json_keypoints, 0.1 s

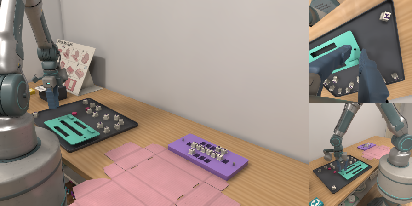R 288 387 845, 0 -2 -100, 56 83 -2, 25. Base. Camera -66 -869 1371, 55 74 -38, 81 -59 2
{"arm": {"points": [288.2, 389.3, 965.2, 275.3, 368.3, 845.5, 300.5, 406.0, 844.8]}, "base": [0.0, 0.0, 0.000]}

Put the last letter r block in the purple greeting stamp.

{"arm": {"points": [259.2, 444.8, 959.7, 246.1, 425.2, 839.9, 269.7, 464.0, 839.6]}}
